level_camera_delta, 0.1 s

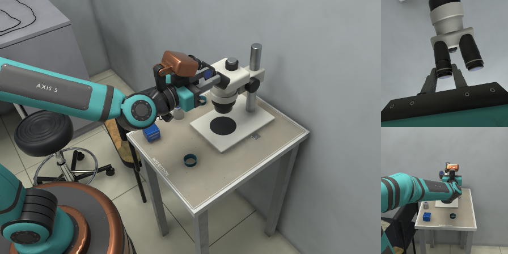R 24 500 682, 80 1 60, -60 0 80, 35. Camera 777, -4 71 70, 100 5 0

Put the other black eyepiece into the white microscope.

R503503502500500500488
